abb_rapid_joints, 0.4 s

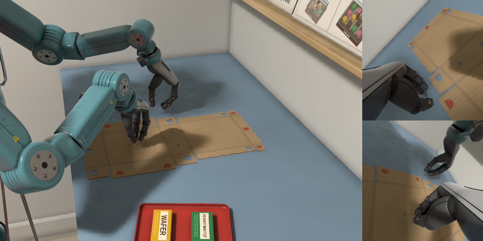R joints 34 15 -47 100 27 -71 6, 463 -13 837, 0 0 -100, 71 71 0, 0, tips 15 36 125, 21 50 126, 4 51 126. L joints 47 10 -32 74 20 -87 26, 563 146 843, -30 0 -95, -95 2 30, 20, tips 15 -29 124, 21 -64 125, 4 -65 125. Torso joints 327. Base. Camera 291 -1071 1475, 24 84 -48, 96 -27 0
T_ROB_R: MoveAbsJ [33.8,14.9,-46.6,100.3,27.1,-70.7,5.7], vmax, fine, tool0;
T_ROB_R: g_MoveTo 0.0;
T_ROB_R: Set_thumb [14.9,36.2,124.8];
T_ROB_R: Set_index [21.2,50.4,125.6];
T_ROB_R: Set_middle [4.3,51.2,125.7];
T_ROB_L: MoveAbsJ [46.7,10.4,-32.0,74.4,19.7,-87.2,26.2], vmax, fine, tool0;
T_ROB_L: g_MoveTo 20.3;
T_ROB_L: Set_thumb [15.3,-29.1,124.3];
T_ROB_L: Set_index [21.0,-64.4,125.0];
T_ROB_L: Set_middle [4.2,-64.5,125.4];
Set_torso [326.6];
Set_base [0.0,0.0,0.0];

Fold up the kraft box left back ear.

T_ROB_R: MoveAbsJ [33.4,14.7,-46.9,98.9,26.9,-69.4,5.2], vmax, fine, tool0;
T_ROB_R: Set_thumb [16.5,51.2,120.1];
T_ROB_R: Set_index [20.3,42.9,122.3];
T_ROB_R: Set_middle [4.3,46.7,123.1];
T_ROB_L: MoveAbsJ [46.1,10.5,-32.1,74.2,19.5,-86.3,26.2], vmax, fine, tool0;
T_ROB_L: g_MoveTo 20.7;
T_ROB_L: Set_thumb [15.4,-28.9,124.3];
T_ROB_L: Set_index [21.0,-64.6,125.0];
T_ROB_L: Set_middle [4.2,-64.9,125.1];
Set_base [0.2,-0.2,0.0];
